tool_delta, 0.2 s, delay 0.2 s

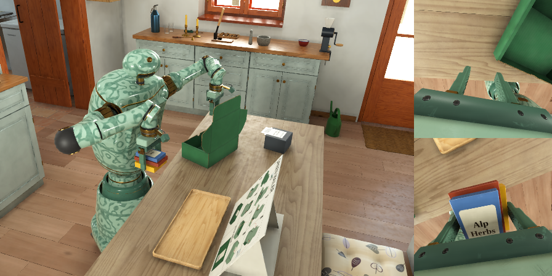R -192 738 1174, 0 100 0, -45 0 -90, 90. L 67 746 1697, -2 100 1, -45 0 -89, 50. Base. Camera 893, 2 47 88, 100 -4 0

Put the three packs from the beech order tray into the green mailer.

R499499498500500500490 L499500500500500500500 B464581490
